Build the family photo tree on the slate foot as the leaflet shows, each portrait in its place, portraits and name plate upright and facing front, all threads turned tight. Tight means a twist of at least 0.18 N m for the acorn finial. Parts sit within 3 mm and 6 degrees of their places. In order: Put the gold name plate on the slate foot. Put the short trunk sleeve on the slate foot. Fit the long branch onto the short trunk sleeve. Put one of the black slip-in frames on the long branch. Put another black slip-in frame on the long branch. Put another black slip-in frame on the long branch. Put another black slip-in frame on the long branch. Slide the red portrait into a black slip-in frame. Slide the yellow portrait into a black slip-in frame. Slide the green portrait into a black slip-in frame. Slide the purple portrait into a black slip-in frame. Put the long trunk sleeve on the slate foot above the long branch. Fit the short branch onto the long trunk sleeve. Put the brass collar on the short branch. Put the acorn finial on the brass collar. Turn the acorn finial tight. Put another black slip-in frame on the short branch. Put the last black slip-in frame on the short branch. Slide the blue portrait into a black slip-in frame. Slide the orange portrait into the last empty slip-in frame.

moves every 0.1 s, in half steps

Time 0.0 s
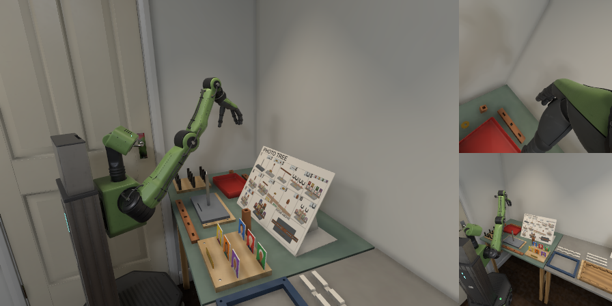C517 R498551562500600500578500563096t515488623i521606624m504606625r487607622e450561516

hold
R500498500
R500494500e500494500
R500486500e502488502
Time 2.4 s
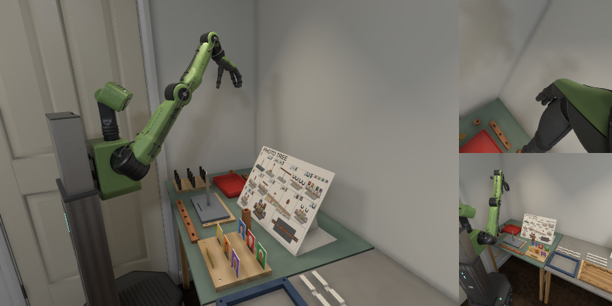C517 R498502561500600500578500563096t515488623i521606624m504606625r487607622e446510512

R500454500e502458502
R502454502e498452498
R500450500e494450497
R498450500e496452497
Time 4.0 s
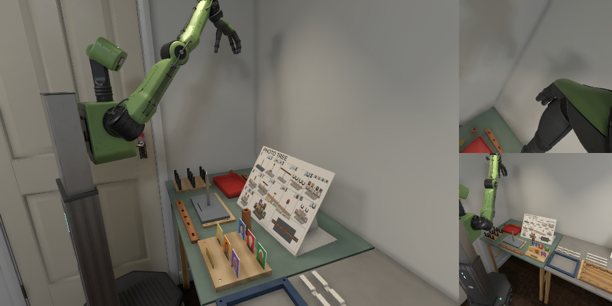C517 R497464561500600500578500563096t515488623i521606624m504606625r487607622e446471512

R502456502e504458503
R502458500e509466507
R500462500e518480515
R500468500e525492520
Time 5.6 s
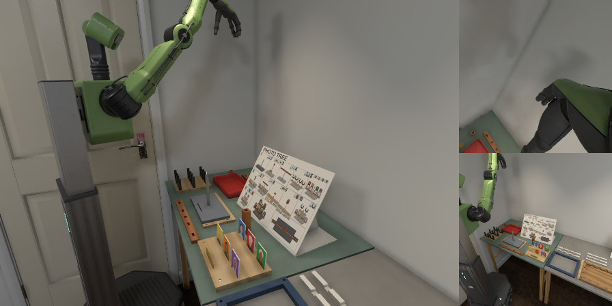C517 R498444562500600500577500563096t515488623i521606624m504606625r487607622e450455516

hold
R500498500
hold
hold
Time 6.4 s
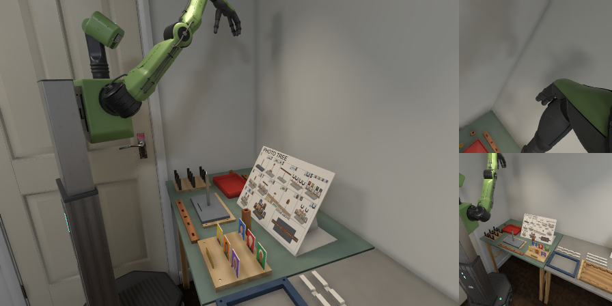C517 R498443562500600500578500563096t515488623i521606624m504606625r487607622e450454516

E500586
E500582
E500557
hold
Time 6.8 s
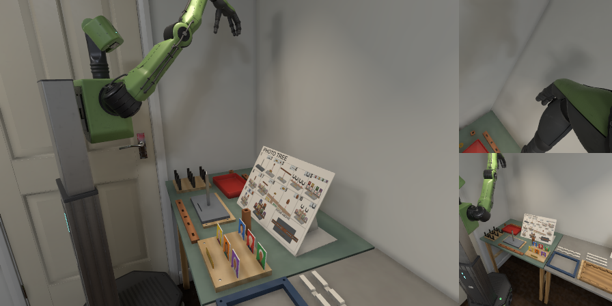C517 R498443562500600500578500563096t515488623i521606624m504606625r487607622e450454516

hold
hold
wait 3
Rt500503501i500497501m500497500r500497500
Rt500511501i500489501m500488500r500488500
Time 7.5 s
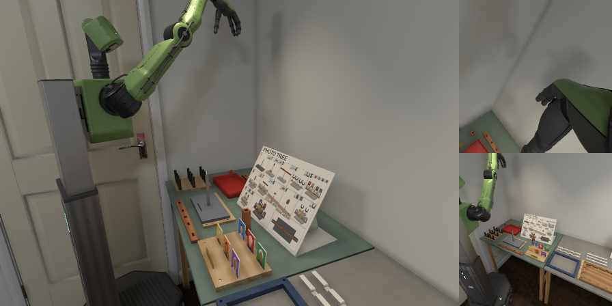C517 R498443562500600500578500563096t515488623i521605624m504606625r487606622e450454516

Rt500512501i500489501m500488500r500488500
Rt500512500i500489500m500488500r500489500
Rt500511500i500489500m500488500r500488500
Rt500512500i500489500m500488500r500488500
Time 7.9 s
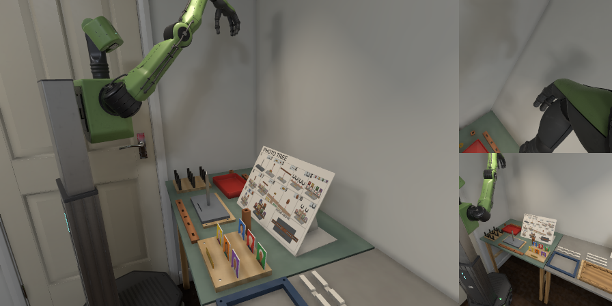C517 R498443562500600500578500563066t515506624i521587626m504587625r488587622e450454516

Rt500513500i500489500m500488500r500488500
Rt500511500i500489500m500488500r500488500
Rt500510500i500488500m500488500r500488500
Rt500509500i500487500m500488500r500488500
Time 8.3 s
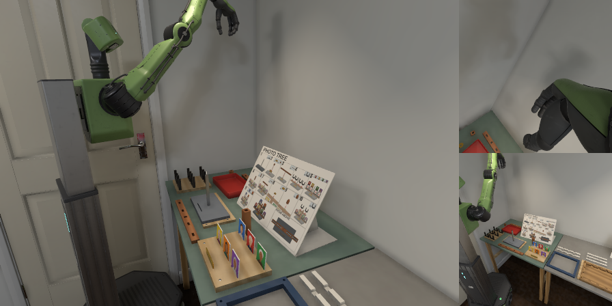C517 R498443562500600500578500563037t515520625i521572626m504572625r488572622e450454516

Rt500510500i500494500m500495500r500495500
Rt500501500i500497500m500498500r500495500
Rt501508498i500493498m500496499
Rt500502500i500497500m500497500r500498500
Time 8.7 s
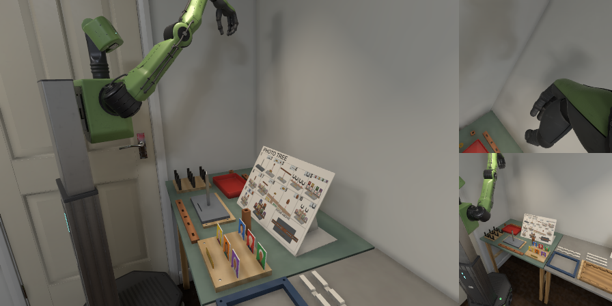C517 R498443562500600500578500563021t515528624i521564625m504566625r488565622e450454516

Rt501509498i500495499m500498499
Rt502520494i499490497m500495498
Rt499499500i500502500m500500501
Rm500501501
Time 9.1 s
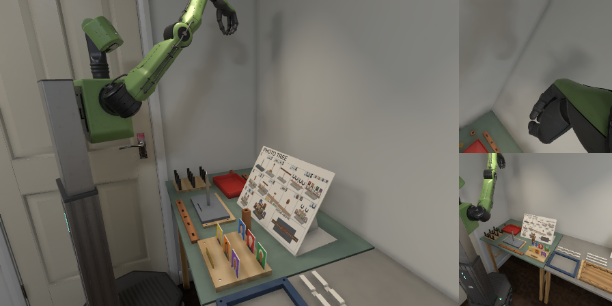C517 R498443562500600500578500563010t516537622i521561624m504563625r488565622e450454516

hold
Rm500501500
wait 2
Rt500496502i500505502m500502501
Rt500485503i501517503m500512502r500491495
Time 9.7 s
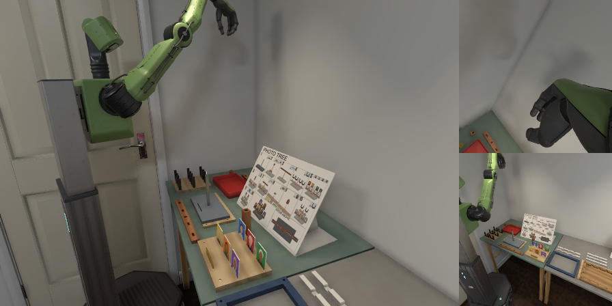C517 R498443562500600500578500563023t514528624i521566626m504565626r488565622e450454516

Rt500471501i502529501m501526502r502477477
Rt501466498i502530498m502533500r503475456
Rt501474497i502521497m502529498r503486456
Ri501512497
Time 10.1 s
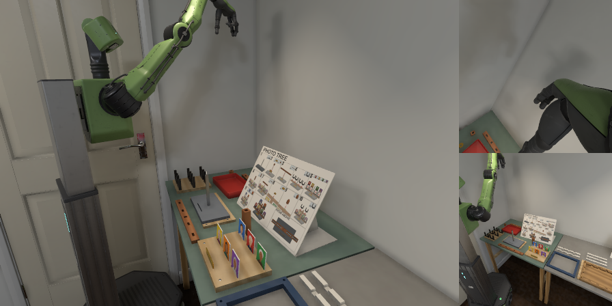C517 R498443562500600500578500563092t515493624i523601626m506600627r491538579e450454516

Rr499502488
hold
hold
Rr500500499
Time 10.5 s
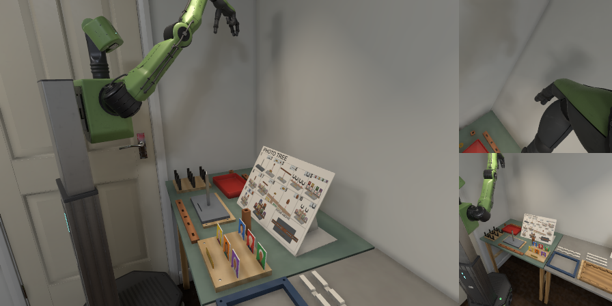C517 R498443562500600500578500563096t515488623i524604625m506607626r490540567e450454516

Rt500513502i500493501m500492500
Rt500517502i500489501m500488500
Rt499515501i500491500m500489500
Rt499511500m500489500
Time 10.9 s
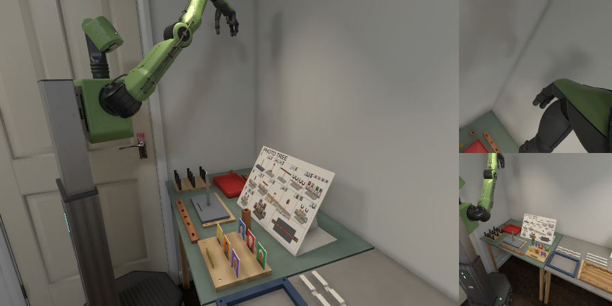C517 R498443562500600500578500563073t515505625i523592626m506594626r490540566e450454516

Rt500511500i500494499m500488500
Rt500513500i500491500m500488500
Rt500511500i500491500m500488500
Rt500509500i500490500m500488500
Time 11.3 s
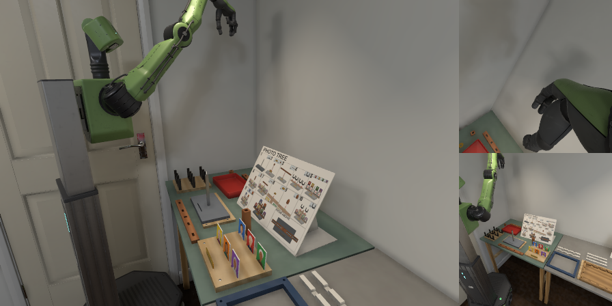C517 R498443562500600500578500563047t515519625i523582626m506579626r490540566e450454516

Rt500509500i500490500m500487500
Rt500509500i500488500m500488500
Rt500503499i500488499m500494499
Rt500503499i500493499m500496499
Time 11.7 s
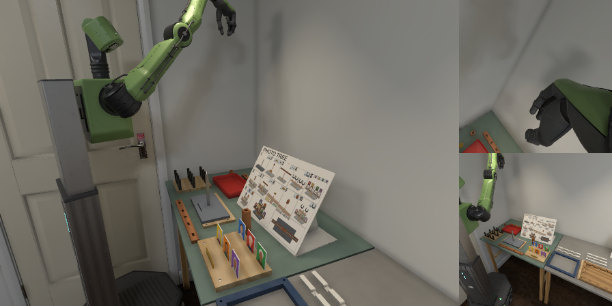C517 R498443562500600500578500563025t515527625i523569626m506566626r490540566e450454516

Rt500503499i500498499
Rt501512497i500496499m500494498r500500498
Rt501500500i501500500m501500500r501500500
Rt501510497i499494499m500495498r500500499
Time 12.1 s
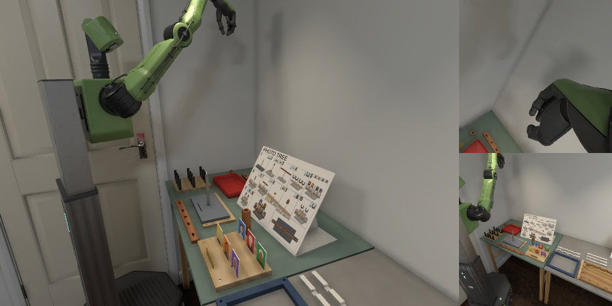C517 R498443562500600500578500563016t516533623i524565625m506563624r490540565e450454516

Rt499495502i500500501m500503502r500500501
Rt500503500i500499500m500498500r500500499
Rt499493502i501502501m500503501r500500501
hold
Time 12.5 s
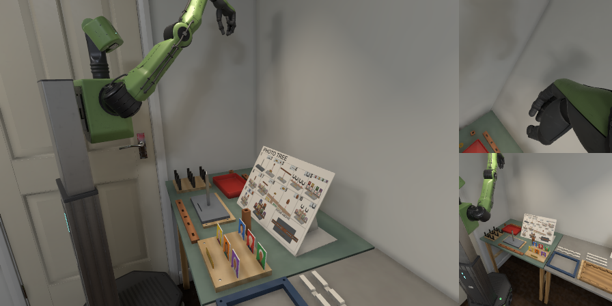C517 R498443562500600500578500563017t515532624i524564625m506563625r490540566e450454516

hold
R521512497504504503500
R546528493507510505500
R573546485509516507500
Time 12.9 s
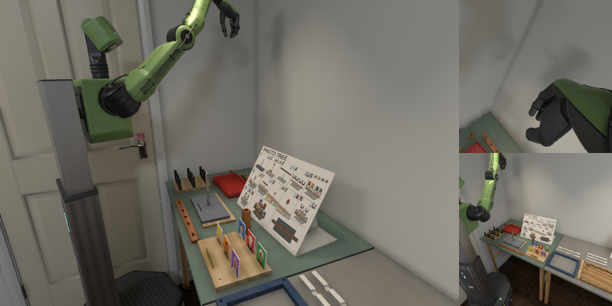C517 R502446561499600502580500560021t515529624i524565626m506564625r490540566e453456515

R588556479511520510500
R591562475511524510500
R585564472511524508500
R579564469509524505500
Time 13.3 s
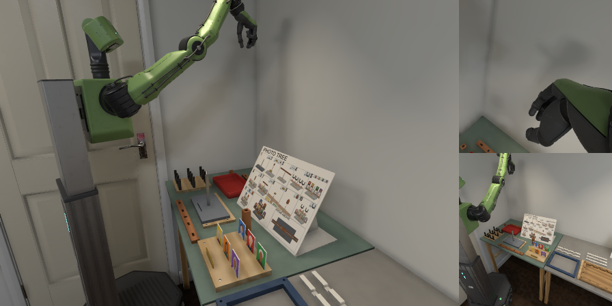C517 R522460556493599512589501545021t515529624i524565626m506564625r490540566e464466513

R578568467509524505500
R577570461507524505500
R575572457507524505500
R570570454506524503500
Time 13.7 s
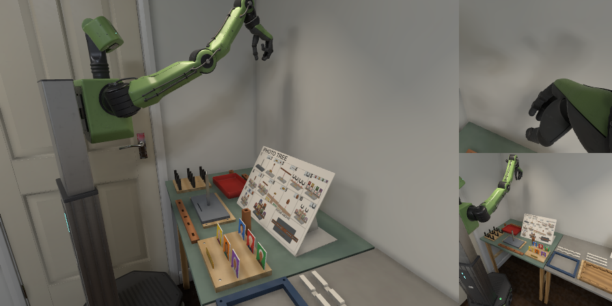C517 R539475548491598519596503528021t515529624i524565626m506564625r490540566e474479509

R566572451506526503500
R562572449504526503500
R561574444504526501500
R558572440502526500500
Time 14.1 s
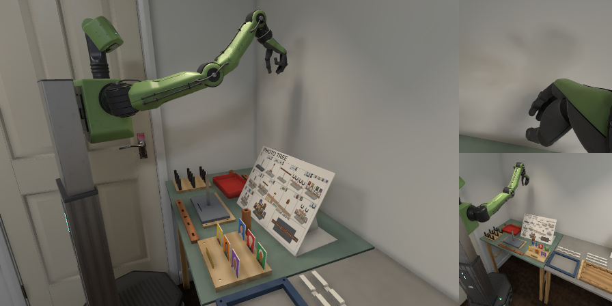C517 R552490537494597524599504509021t515529624i524565626m506564625r490540566e481492504

R554572437502526500500
R549570432500526498500
R545570430499524496500
R541570427499524496500
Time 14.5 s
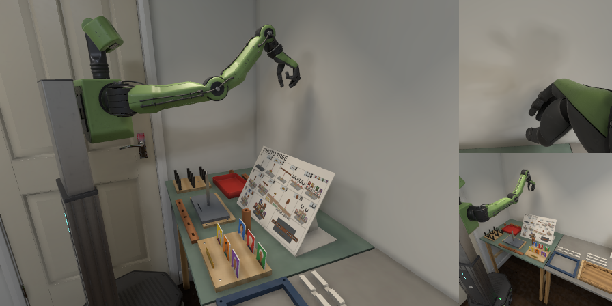C517 R563505522500597525600502491021t515529624i524565626m506564625r490540566e486505496

R538568425499526496500
R532566420497526495500
R529562417495524495500
R525560415495524493500
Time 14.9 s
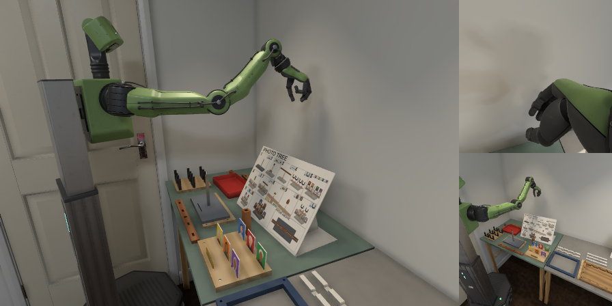C517 R571519505508597522596498473021t515529624i524565626m506564625r490540566e488518487

R523556412493524491500
R518554410491524491500
R514550405492524489500
R509544402490522486500
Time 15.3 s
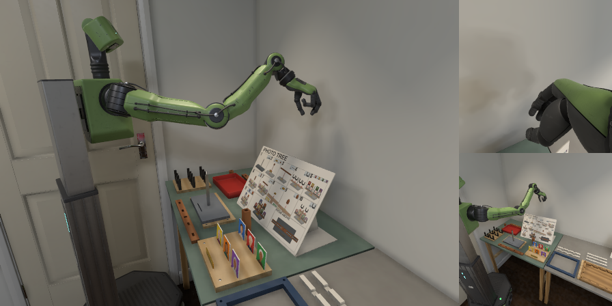C517 R575530485519597514589489456021t515529624i524565626m506564625r490540566e487529475

R505538402486522486500
R499532399484520483500
R495526398483518481500
R492516404481516479500
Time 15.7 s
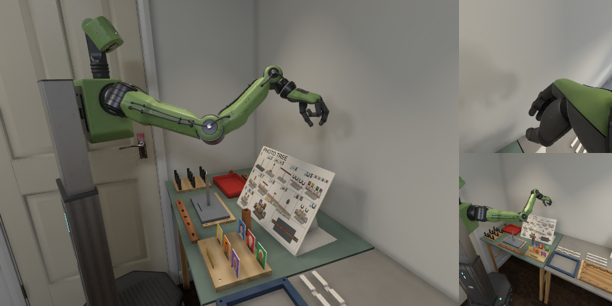C517 R576536466531595501581474447021t515529624i524565626m506564625r490540566e483539459

R488506415481512479500
R487500435482508483500
R488496456486504488500
R493498479491502493500
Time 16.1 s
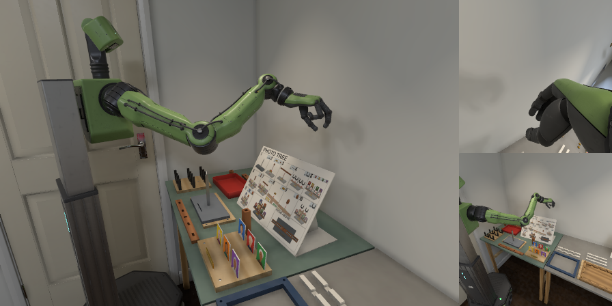C517 R574536451542590487573457447021t515529624i524565626m506564625r490540566e477542444

R497498493
R500500500
hold
B499500500
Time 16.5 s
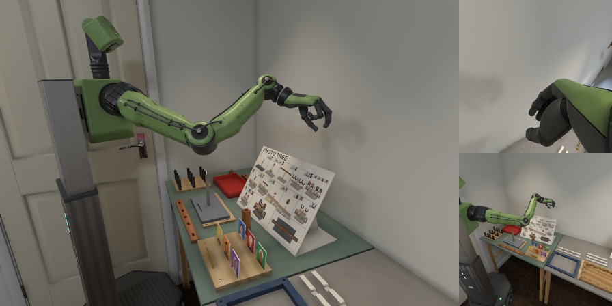C517 R574536450543589485572456447021t515529624i524565626m506564625r490540566e477542443

B493500502
B481500504
B467500507
B454500510
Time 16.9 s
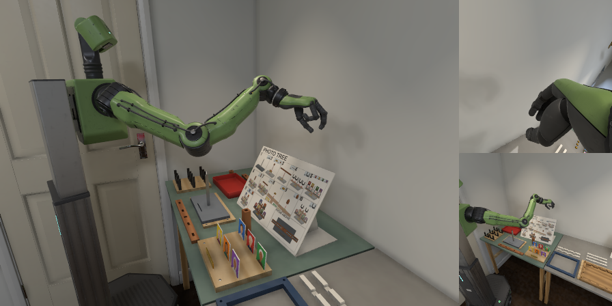C517 R568537447543589486573456448021t515529624i524565626m506564625r490540566e471542439

B445499513
B440499515
B438499514
B440499513
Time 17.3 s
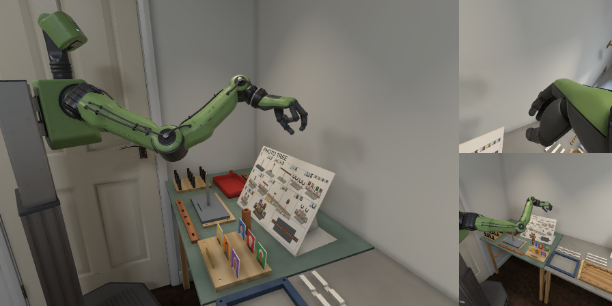C517 R549536438544589488575456451021t515529624i524565626m506564625r490540566e455542427

B444499512
B453500510
B464500507
B477500505
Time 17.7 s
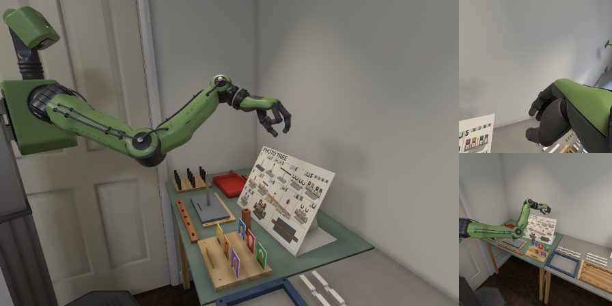C517 R536536431545589489577456453021t515529624i524565626m506564625r490540566e441542417

hold
hold
R507506504 B500500500
R514518495498498493500
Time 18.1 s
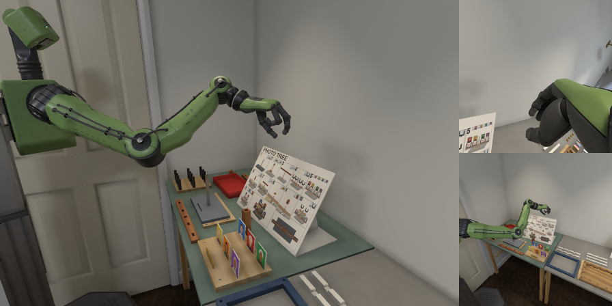C517 R537537432545589489577456454021t515529624i524565626m506564625r490540566e440542416

R520532484497494487500
R530552478496490483500
R536570478494484480500
R532578479495478478500
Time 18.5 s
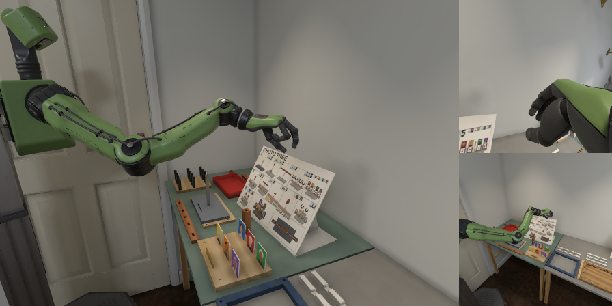C517 R543547427555583490574446461021t515529624i524565626m506564625r490540566e435545409

R522574478498474481500
R511574480501472486500
R502576484502470490500
R491578487503466495500
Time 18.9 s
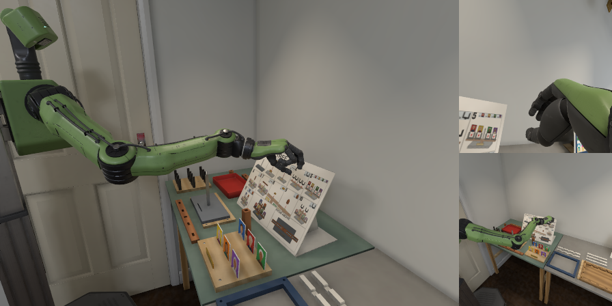C517 R546565423565576504575437478021t515529624i524565626m506564625r490540566e429546398

R480576489504464499500
R470574489505464503500
R462570489506464508500
R453566489507466512500
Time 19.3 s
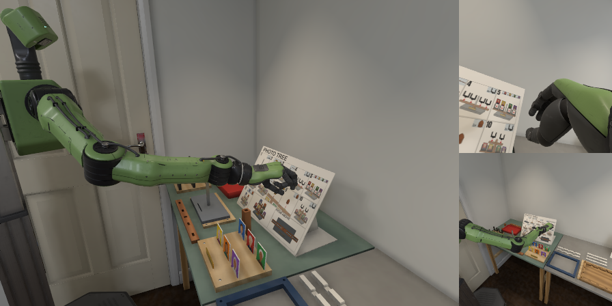C517 R539580421559577524580440496021t515529624i524565626m506564625r490540566e424544389

R447562487508468516500
R442558486510468519500
R438554485509470521500
R436548483507472522500
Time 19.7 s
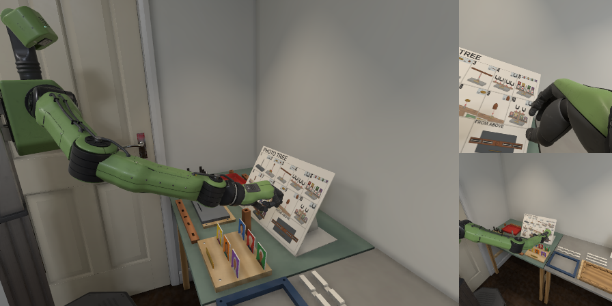C517 R526593419541582540587451511021t515529624i524565626m506564625r490540566e420539383

R432544482507474524500
R430540481508476527500
R427536480508476529500
R425532480505478530500
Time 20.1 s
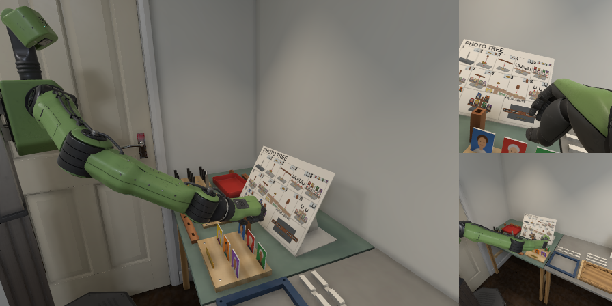C517 R510602415516585550591468526021t515529624i524565626m506564625r490540566e419535380

R425528478505480532500
R426526476505482532500
R424522476505482532500
R422522473502484533500
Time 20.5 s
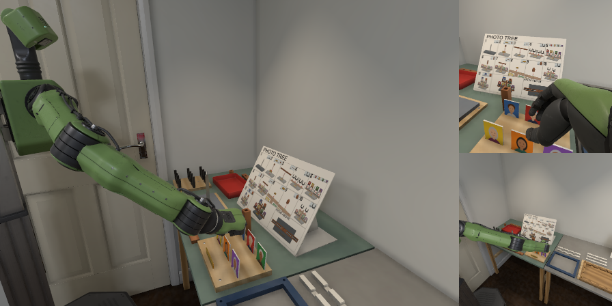C517 R493607410489584553592488537021t515529624i524565626m506564625r490540566e418530378

R424522474500486533500
R443528482494492523500
R463536491487498509500
R482534498487500501500
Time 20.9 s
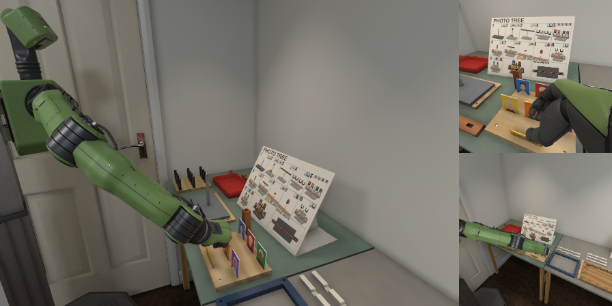C517 R482613406476584549591502541021t515529624i524565626m506564625r490540566e418528377

R492524498490502498500
R498512500495502497500
hold
hold
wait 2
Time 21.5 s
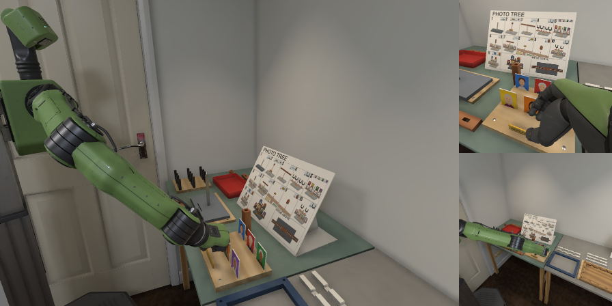C517 R482617406478586546592503540021t515529624i524565626m506564625r490540566e417528377

R500512498493502496500
R499526498485504492500
R497536497481506491500
R497538497480506489500
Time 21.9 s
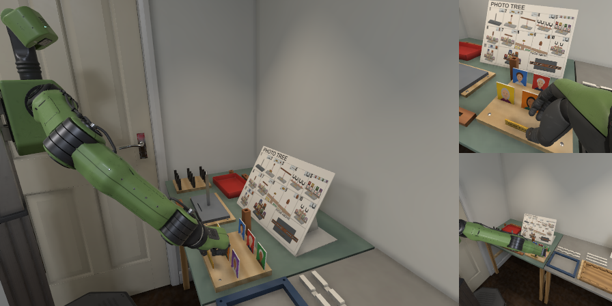C517 R482622405482590539593502537021t515529624i524565626m506564625r490540566e417528376

R498534500480506487500
R498528501484504490500
R498518501487504493500
R498512500493502496500
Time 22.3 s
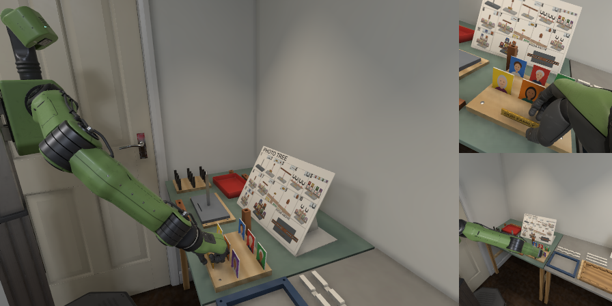C517 R481627405490595529594500534021t515529624i524565626m506564625r490540566e415530375

hold
hold
R501500502500500500500
hold
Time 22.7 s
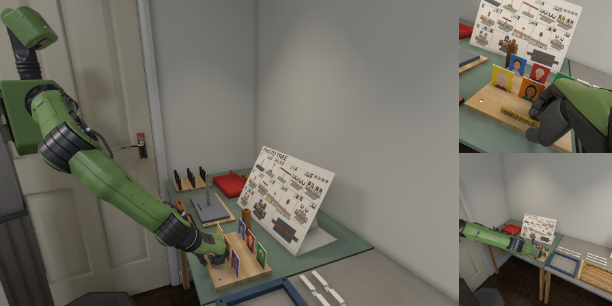C517 R481629405492596527594499534021t515529624i524565626m506564625r490540566e415530375

hold
hold
Rt500506500i500494500m500496500
R500500500
Ri500494500m500496500
